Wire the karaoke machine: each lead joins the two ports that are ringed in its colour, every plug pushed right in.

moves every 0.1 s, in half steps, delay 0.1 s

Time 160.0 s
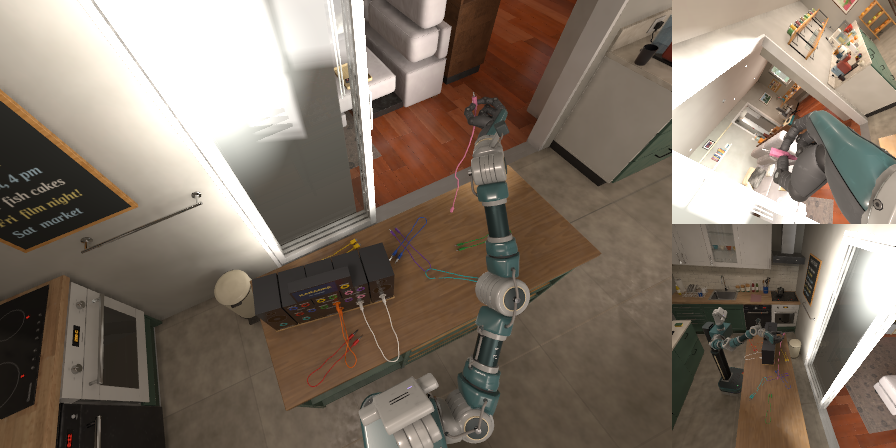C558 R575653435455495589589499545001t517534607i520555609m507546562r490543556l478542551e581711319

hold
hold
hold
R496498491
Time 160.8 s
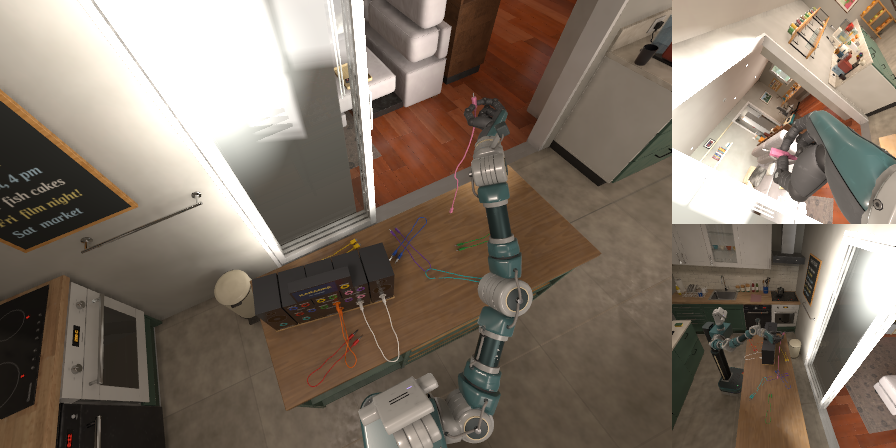C558 R575653433454496589589500546001t517534607i520555609m507546562r490543556l478542551e583711318

R494498461500488500500
R492498453500484500500
R492498448500480500500
R491498442500478500500t501509496
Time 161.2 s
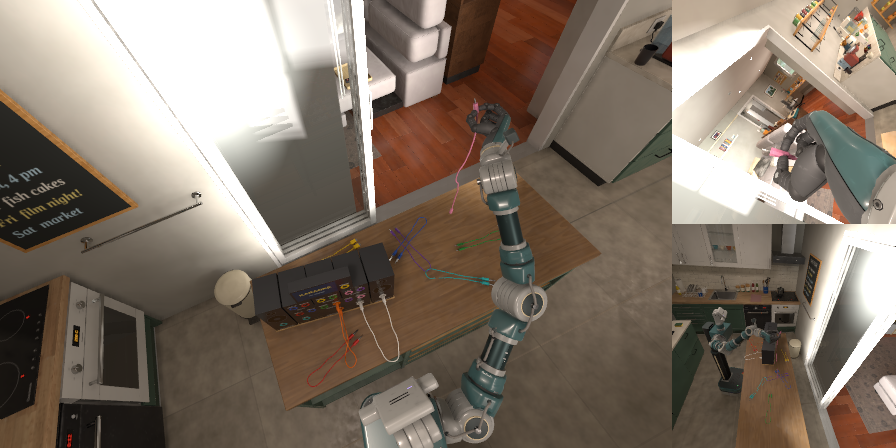C558 R574652426446495584584500554001t517534607i520555609m507546562r490543556l478542551e593714315

R490498436500476500500t502510495i501491494
R488498428500474500500t502512494i501489493
R487498421500472500500t502513493i501488492
R487496417500470500500t502515492i501487491
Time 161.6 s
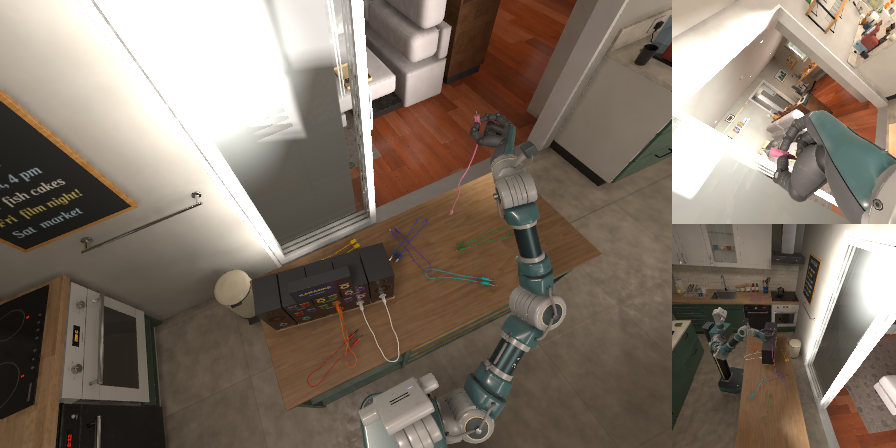C558 R572652414434495575575500566001t517534607i521555609m507546562r490543556l478542551e604719311

R486496415500468500500t502516491i501485490
R486498415500468500500
R486498420499468498500i503485490
R487498426499470498500e531516473
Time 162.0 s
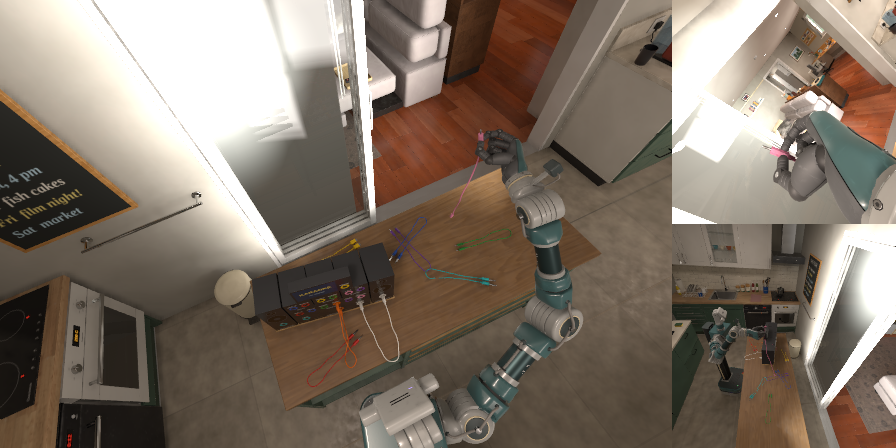C558 R570652396419495559559500581001t517535606i520555609m507546562r490543556l478542551e613724305

R487498430500474500500
R489498438500478500500
R490498445502480499500t502514492i503487491
R490498454502482499500t502512493i503488492
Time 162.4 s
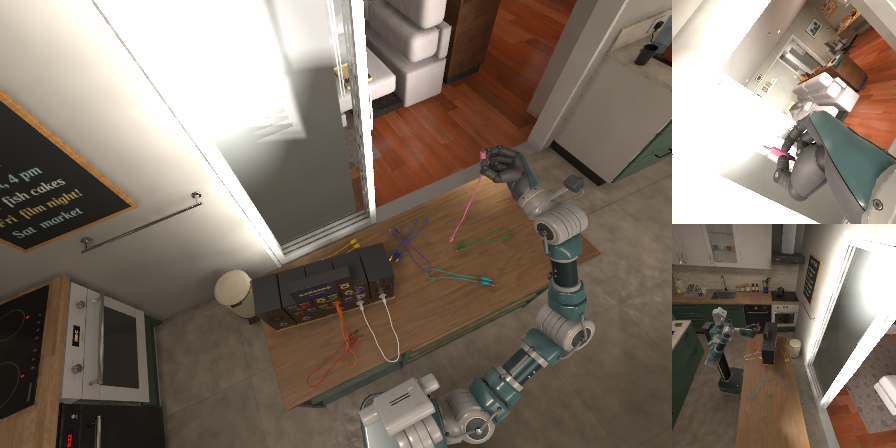C558 R567652382410495543543501590000t517535606i519555609m507546562r490543556l478542551e618726300

R491498460500484500500t501508496i502492495r500501499l500500499
R493498468500488500500i502493496
R495498473500490500500t501507496
R495498480l501500500
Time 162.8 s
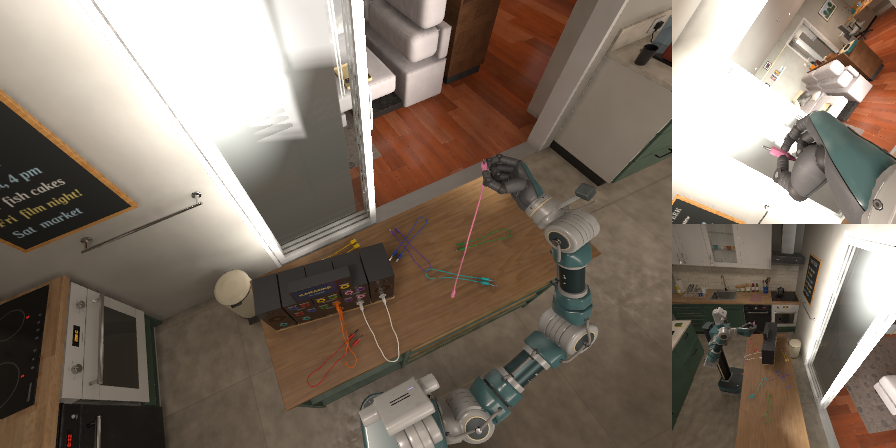C558 R566652374406495533533500594001t517535606i519555609m507546562r490543555l478542550e620728299

R495498487500496500500
R496498491
hold
hold
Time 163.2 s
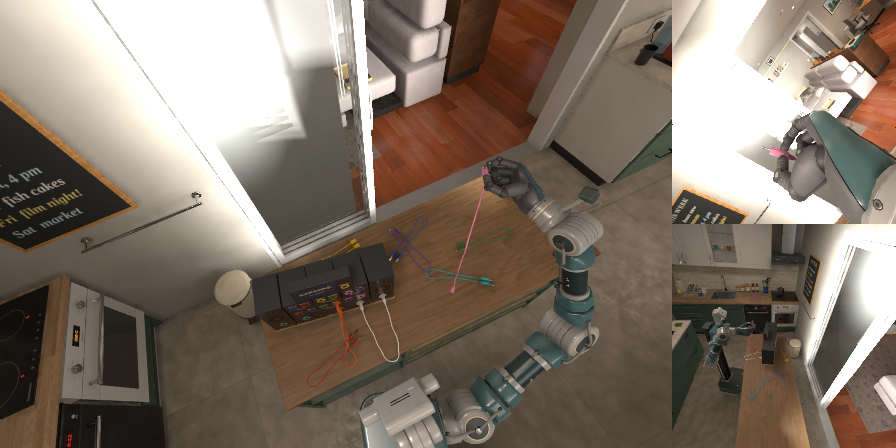C558 R566652371405495530530500595001t517535606i520555609m507546562r490544555l478542550e621729298

hold
B498504500
B493512499
B487523499
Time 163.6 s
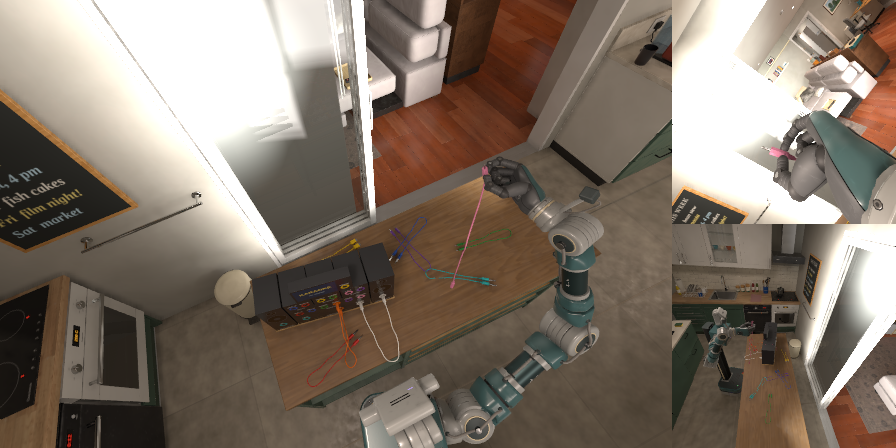C558 R566652371405495530530500595001t517535606i520555609m507546562r490544555l478542550e621729298

B481534498
B476543498
B472550498
B470554498
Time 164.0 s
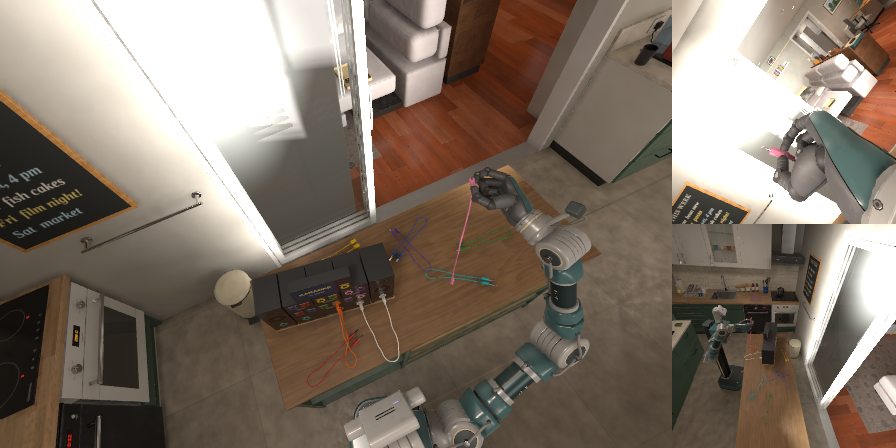C558 R555652362405495531531500595001t517535606i520555609m507546562r490544555l478542550e610728289

B468558497
B466561497
B466562497
B466560497
